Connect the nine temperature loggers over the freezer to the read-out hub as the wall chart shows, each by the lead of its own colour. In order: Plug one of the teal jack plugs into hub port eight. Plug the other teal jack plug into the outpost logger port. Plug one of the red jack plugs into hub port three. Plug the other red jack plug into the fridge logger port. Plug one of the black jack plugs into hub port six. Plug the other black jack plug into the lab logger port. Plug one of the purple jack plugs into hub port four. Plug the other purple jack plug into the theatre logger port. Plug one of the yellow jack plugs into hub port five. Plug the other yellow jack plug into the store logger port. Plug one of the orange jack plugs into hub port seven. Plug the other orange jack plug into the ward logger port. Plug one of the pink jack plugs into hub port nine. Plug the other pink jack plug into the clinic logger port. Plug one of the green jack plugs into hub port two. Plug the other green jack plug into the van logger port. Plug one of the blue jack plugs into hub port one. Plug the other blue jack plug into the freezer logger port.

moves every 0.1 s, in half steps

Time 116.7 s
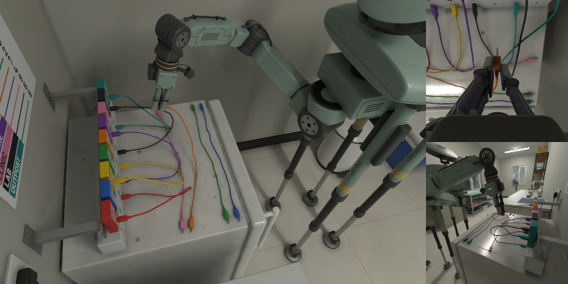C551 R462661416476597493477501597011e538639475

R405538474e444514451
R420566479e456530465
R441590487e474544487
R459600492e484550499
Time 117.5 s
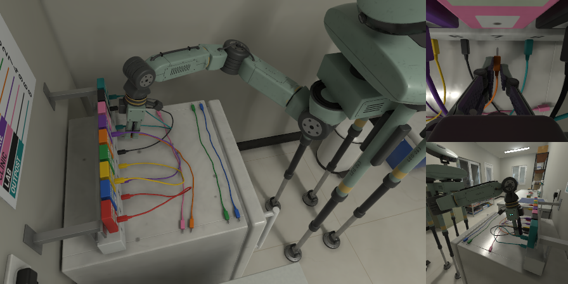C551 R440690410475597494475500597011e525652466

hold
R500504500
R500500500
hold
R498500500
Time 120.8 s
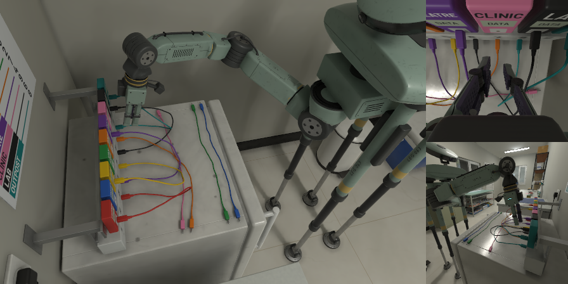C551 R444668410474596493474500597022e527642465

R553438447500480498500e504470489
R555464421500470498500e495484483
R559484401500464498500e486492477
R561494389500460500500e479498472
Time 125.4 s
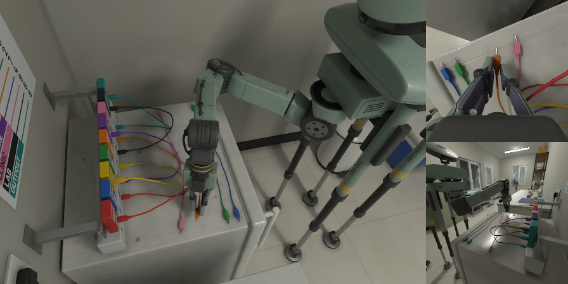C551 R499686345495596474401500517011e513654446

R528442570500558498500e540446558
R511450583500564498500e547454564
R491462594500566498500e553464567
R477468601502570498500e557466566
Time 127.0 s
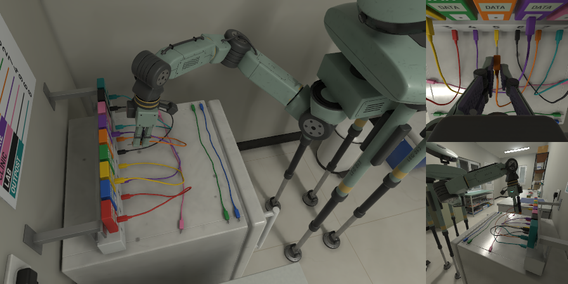C551 R453667385476597494476501597011e522636455

R458508486
R475504491
R489502494
hold
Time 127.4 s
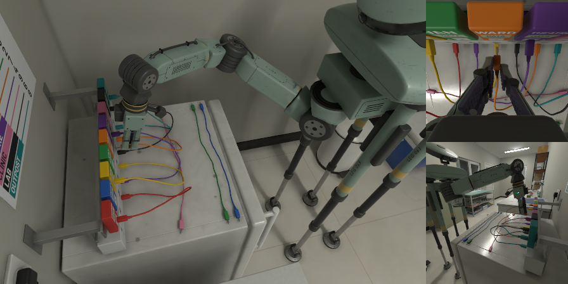C551 R447668383475597494475500597011e520637450

hold
hold
R492500499
R482500497
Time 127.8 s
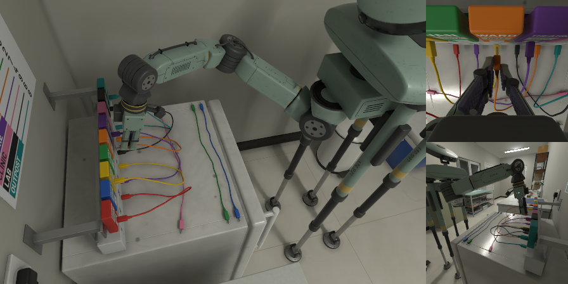C551 R446668383475597493475500597011e519637450

R479502494
R481502494500500502500
R481502494
R480502496499500504500
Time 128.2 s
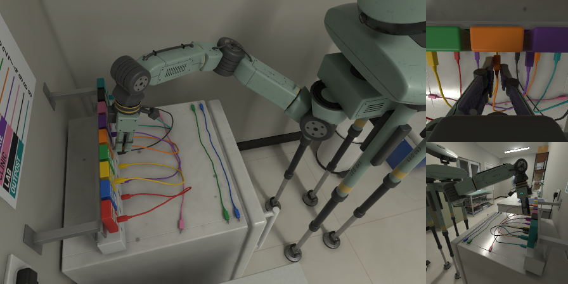C551 R442668382475597493475500597011e518638447

R482504497
R482504497499500506500
R482504497
R490502498
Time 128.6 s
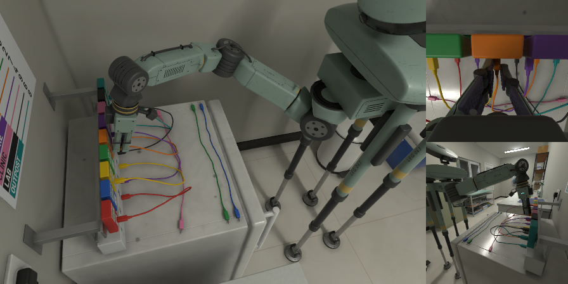C551 R441668381475596493475500597011e517638446

R496502499500502502500
R502500502500502500500
R504500503
hold
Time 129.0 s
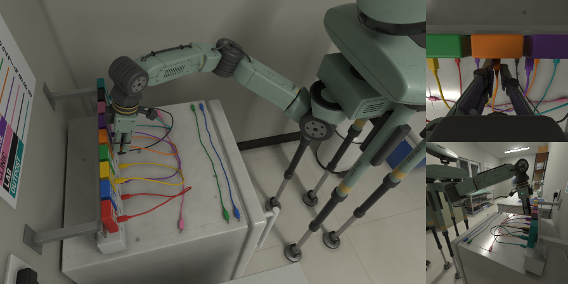C551 R441668381474596493475500597011e517638446

hold
R500498500500500500500
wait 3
R502500500500500500511
hold
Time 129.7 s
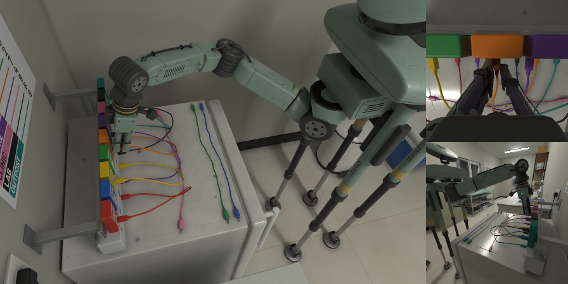C551 R441668381475596493475501597012e517638446

hold
hold
hold
hold
R502496500
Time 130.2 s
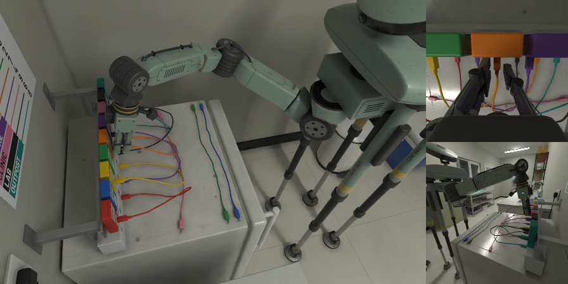C551 R441668381475596493475501597022e517638446

R506488503
R510478510502502498500
R516468523502508498500
R519464542500516500500
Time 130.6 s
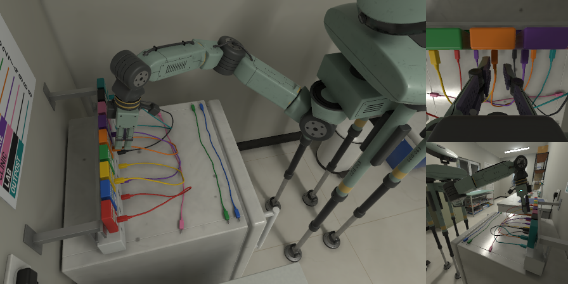C551 R443664384475597495478500597022e518636447

R522468569500528500500e533478543
R521476593500538500500e541480554
R520490610500546500500e544488561
R518498619500550500500e546490559
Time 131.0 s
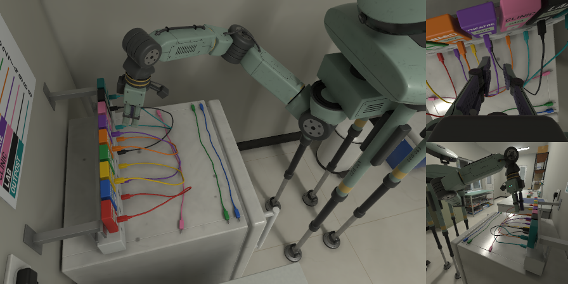C551 R448659402474596501504500600022e526632458

R519500628500554498500e548494558
R521500628500554498500e547496552
R520502624500552498500e546496545
R516508621500554500500e543496541
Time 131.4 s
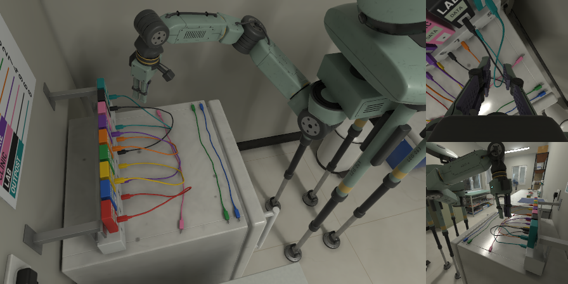C551 R452659430476597511542500591022e537631470

R514518608500552500500e535502533
R512538588500552498500e525510527
R508568565500552498500e512522523
R505586540502550500500e503528517
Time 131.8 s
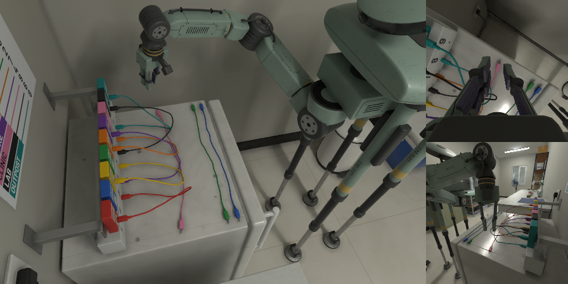C551 R455668449483597519574500567022e543634477

R502592521502544500500e496534511
R500582508500536500500e491532506
R500558502500524500500e489522502
R500532500500512500500
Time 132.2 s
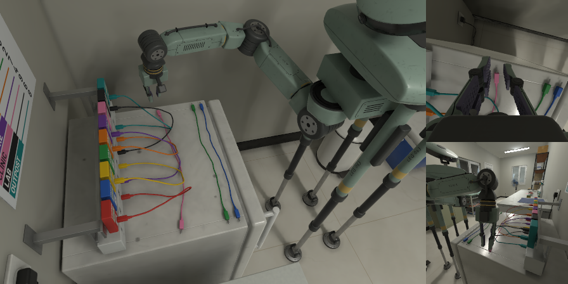C551 R455685452489597523590500544022e541640478

R500512500500506500500
R500504500500502500500
hold
hold
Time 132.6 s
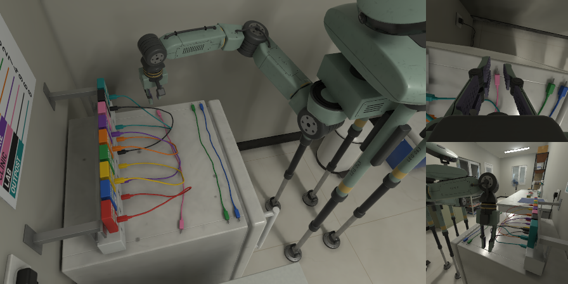C551 R455686452489597523591500542022e541641478

R500512500
R503526496
R509538485
R515542474
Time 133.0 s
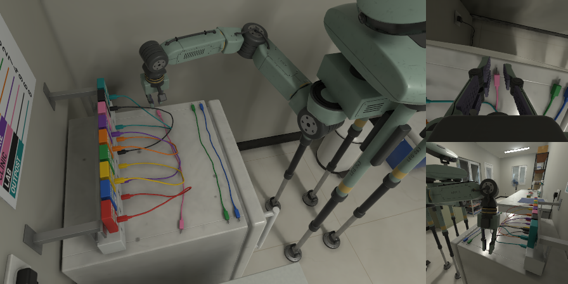C551 R456692450489597523591500542022e541644479

R519536463e498508502
R520526457500502500500
R514512466
R510508479500500500478
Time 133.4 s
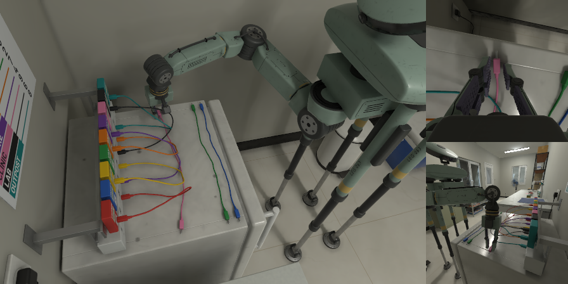C551 R460697442489596524591500542022e540645479

R503504493
hold
R500500500
hold
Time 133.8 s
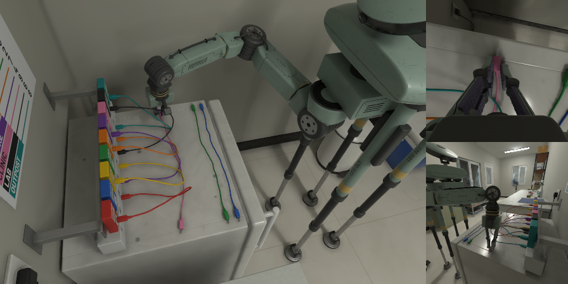C551 R460698442489596524591500542011e540645479

hold
hold
hold
R498492500500498500500
R498482502500494500500
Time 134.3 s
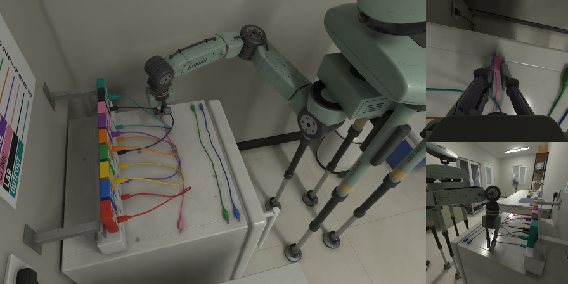C551 R460697442489596524591500542011e540645479

R493472505500480500500
R488466508500466500500
R480464508500450500500e513490507
R476470510500438500500e513496508
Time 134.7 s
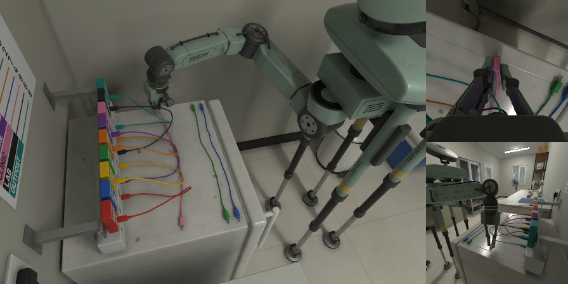C551 R457690443484597520578500563011e542643480

R473476511500430500500e510506510
R472488509500428500500e510516512
R471498505500426500500e504520509
R471504503500426500500
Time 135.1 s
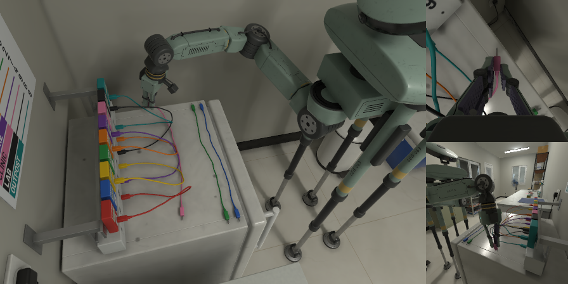C551 R451687445476597509535500594011e544646482

R470508498500430502500
R467510494500432502500
R458512484500444500500e471518482
R451512477502458500500e461506470
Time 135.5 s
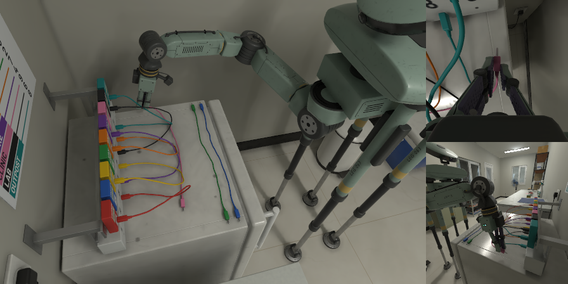C551 R444689444475597496487501599011e540652481

R451512470502476500500
R453512469500490502500
R464506477500496502500
R478500488
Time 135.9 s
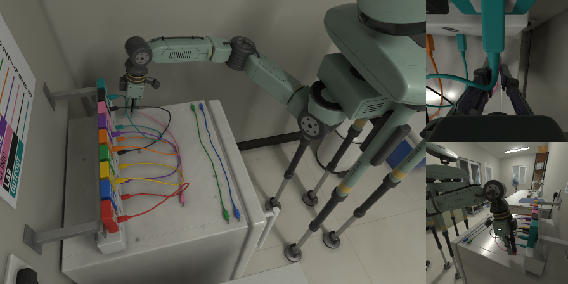C551 R434691438475597493475500597011e532653474

R489498494
hold
hold
hold
R492500499
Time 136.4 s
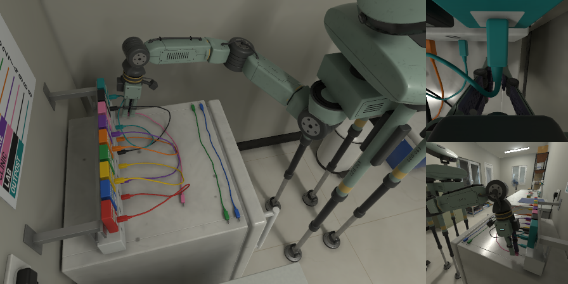C551 R433691437475597493475500597011e530653473

R482500497
R479502494
R481502494
R481500494500500502500
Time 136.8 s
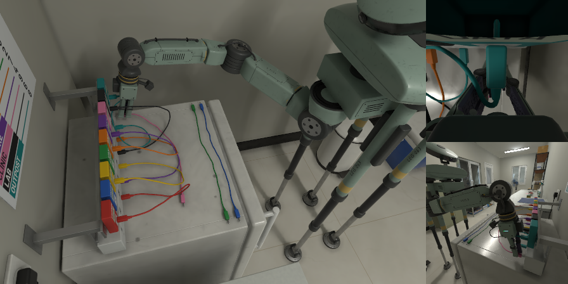C551 R429691436475597493475500597011e528653469

R479502494
R481502492499502504500
R483502493
hold
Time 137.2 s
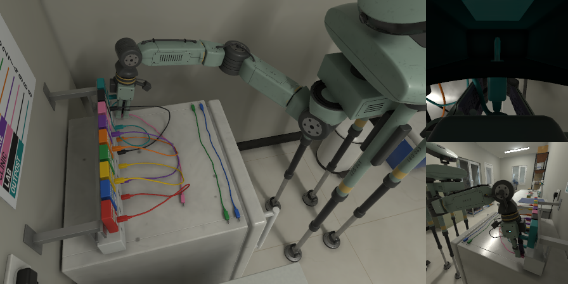C551 R427691435474596493476500597011e526654467

hold
R498500500500500500500
R504500503
R504500503
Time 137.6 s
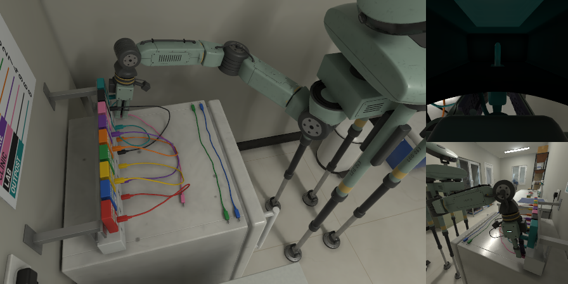C551 R427691435474596493476500597011e526654467

R504500503500500498500e502492500
hold
hold
R504500503500500498511
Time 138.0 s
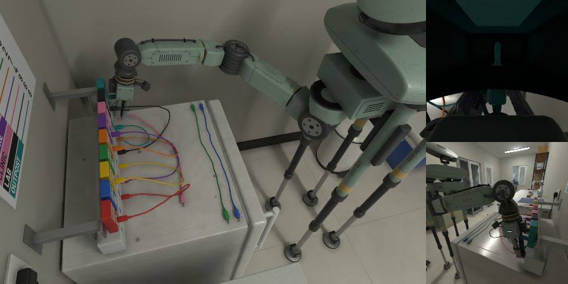C551 R427691435474596493476500597011e526653468

hold
hold
hold
R502500500
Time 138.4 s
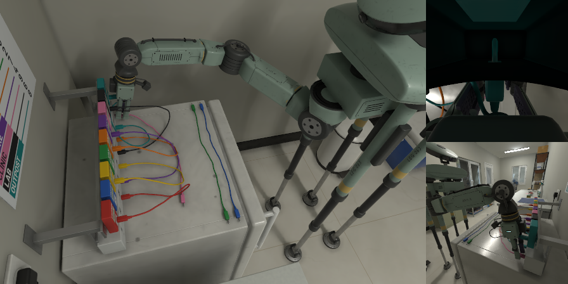C551 R427691436475597493476500597022e526653468

R510498502
R521498506
R538494513
R553488522500500500500
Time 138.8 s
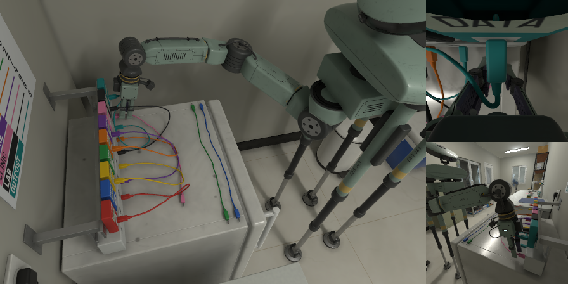C551 R432691437475597494476500597022e530653472

R558472535e550486546
R556454547
R544426549
R531406538
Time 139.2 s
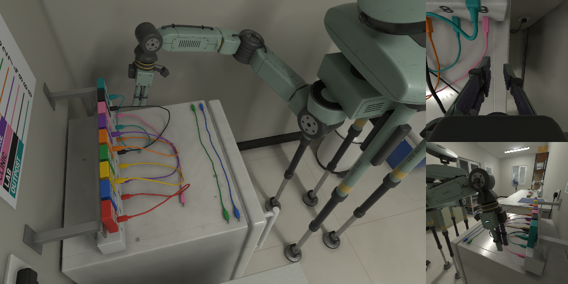C551 R443681446474596494475500597022e540649480

R524396515500494498500e512444490
R524406482500484498500
R529430444500472500500
R538456418500462500500
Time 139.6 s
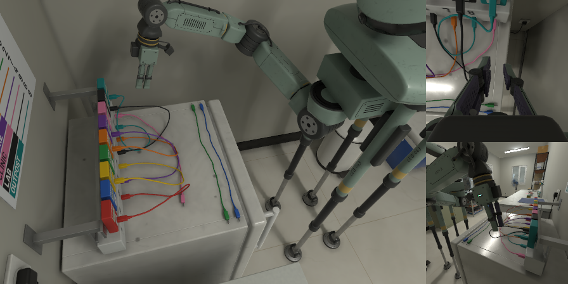C551 R449662443475596491465500594022e541640478

R546480397500454500500e491494492
R550494383500448498500e488500490
R551502377500444498500e479506484
R552502375498444500500e471510478
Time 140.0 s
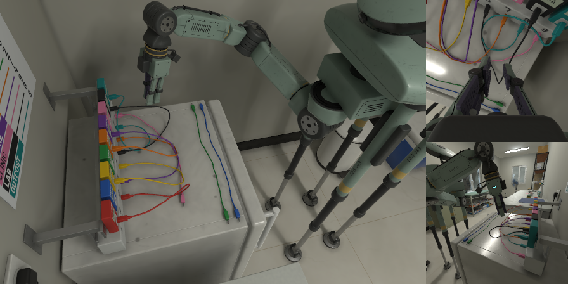C551 R459659419480597483433499574022e538639475

R552502373498444500500e465508471
R551500377500444498500e460506462
R552500375500444498500e456504453
R552502373498444498500e453504446
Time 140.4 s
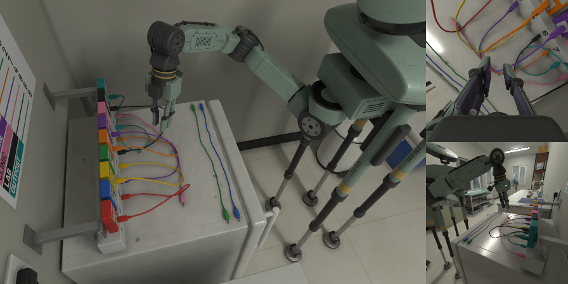C551 R470659392489597477409499541022e530640467

R552500375498444500500e451502438
R551500379498444500500e452502432
R545500390498450500500e456502431
R538500405498458500500e463502436
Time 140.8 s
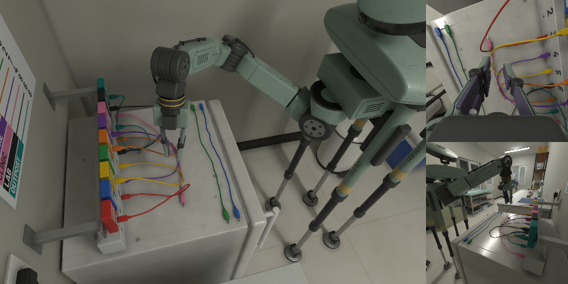C551 R481659367500597475400500502022e520640453

R527500434498470500500e475498451
R518500461500482500500e487498471
R510500481e493502484
R501500494498498500500e497502495
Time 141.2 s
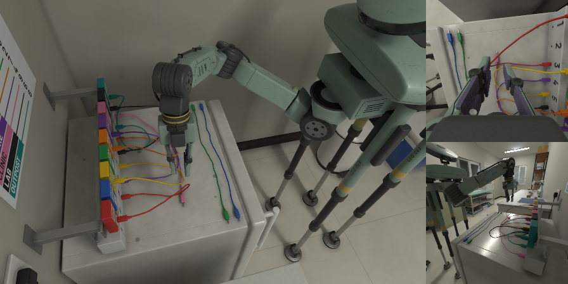C551 R486659356503597475401500486022e516640446

Re500502502
hold
R500502498
R503504482
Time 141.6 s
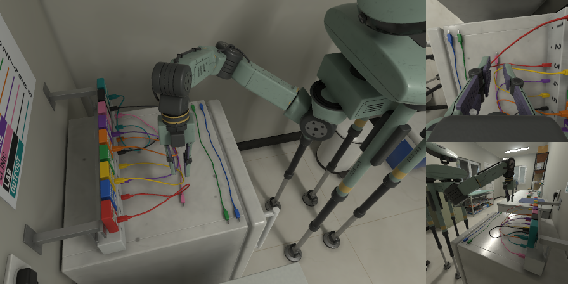C551 R485659356504597474401500486022e516640446

R509506463500498500500
R515514432500496500500
R518522406500496500500e478496433
R520542402500496500500e480500433
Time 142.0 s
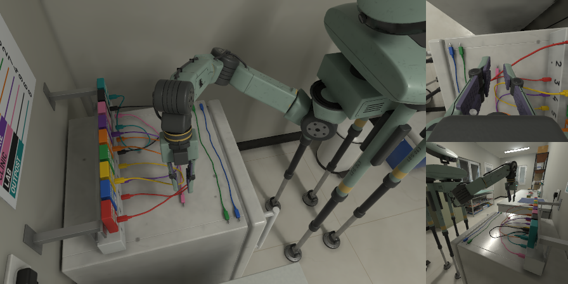C551 R488662343505597474401501484022e512640436

R518562416500496502500
R510590447
R504610478500498500500e486556501
R498610512e494558531
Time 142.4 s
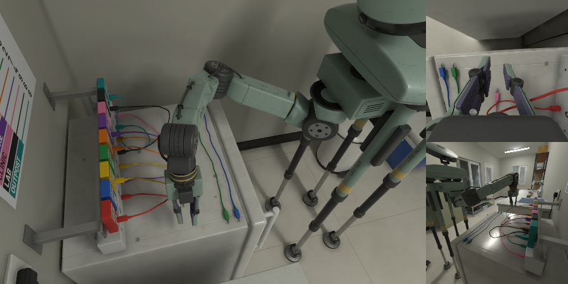C551 R491680330505597475402500481022e509648429

R493600535e501552547
R489574557
R487542571
R486518577
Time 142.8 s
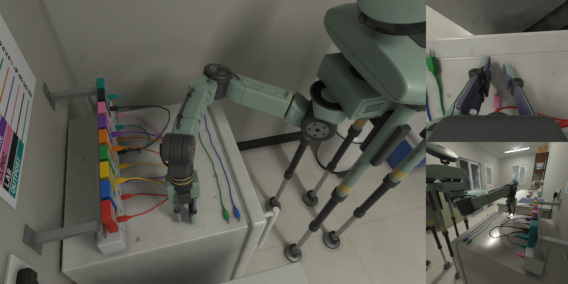C551 R489696341505597475402500481022e510657441

R486506577e525512564
R487502569500500500500e526504558
R489502557
R493502537
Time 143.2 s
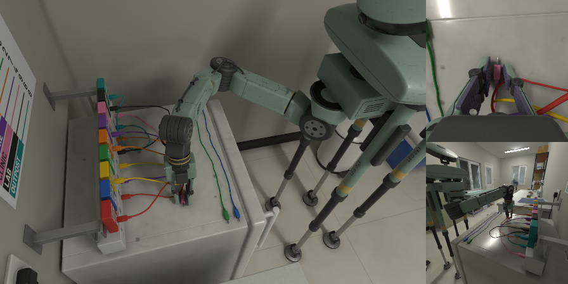C551 R486697356505596474402500481022e515660453

R496502522502500498478
R499502508
R500500502500500500500
R500500500
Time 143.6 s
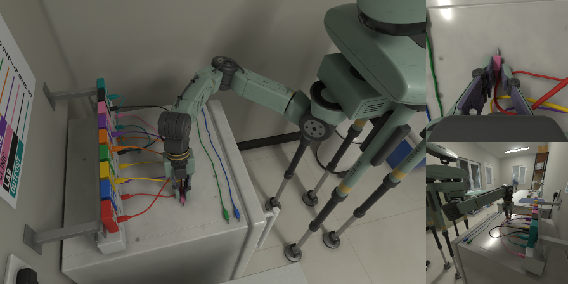C551 R485698359505597475402500481012e516660455

hold
hold
hold
hold
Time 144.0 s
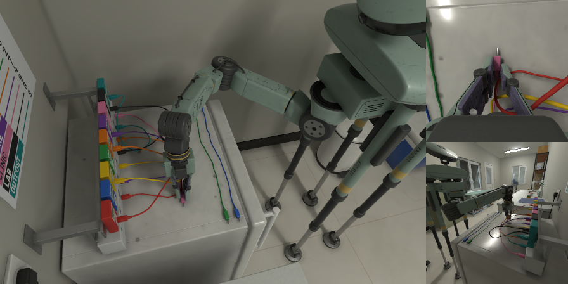C551 R485698359505597475402500481011e516660455

R502490502500502500500
R504478509500504500500
R516460523500514500500
R531446542500526500500e531466542
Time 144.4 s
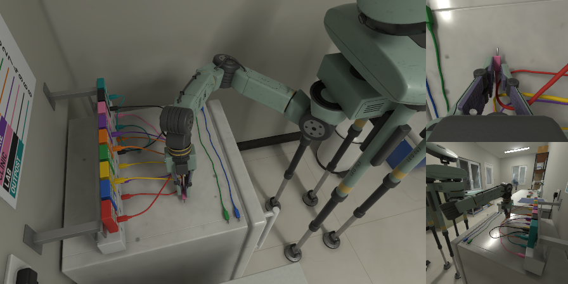C551 R487693361504597474401500486011e518658457

R543438563500540500500e549456562
R546438578500552498500e564456573
R534444588500562498500e572460572
R515454592500566498500e577462567
